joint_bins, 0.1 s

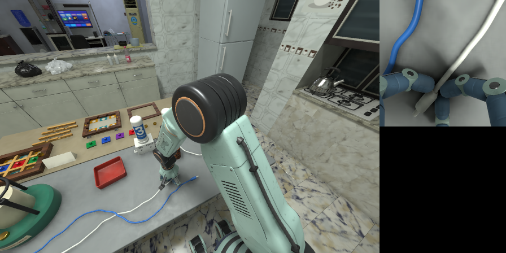R joints -19 27 119 -8 25 4, 371 136 -2, 0 0 -100, 93 37 0, 11, tips 0 -19 132, 4 3 132, -14 8 132. Torso joints 225. Base. Camera 50 175 678, 66 -31 -68, -42 -91 0

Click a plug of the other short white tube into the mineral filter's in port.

128 128 128 128 128 128 21 128 128 128 130 129 128 128 128 128 128 128 128 128
